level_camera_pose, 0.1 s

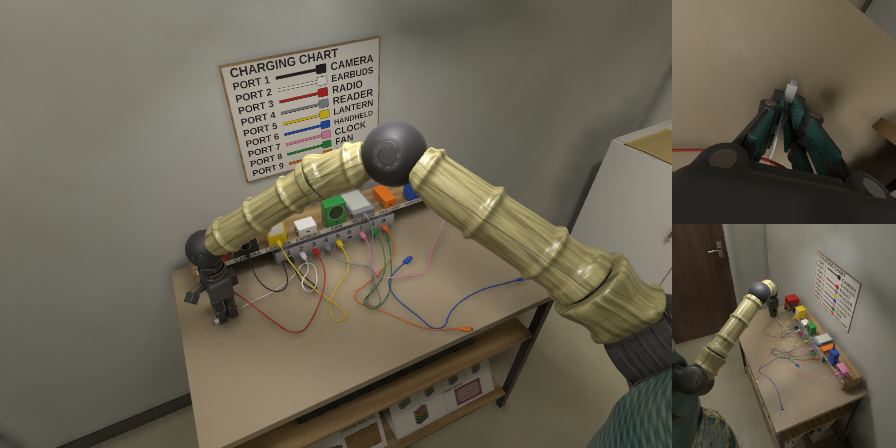R -336 833 643, -2 100 -2, -58 0 82, 11. Base. Camera 852, -4 64 76, 100 5 0
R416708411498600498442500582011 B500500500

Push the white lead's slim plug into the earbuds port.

R416706411498600498442500581000
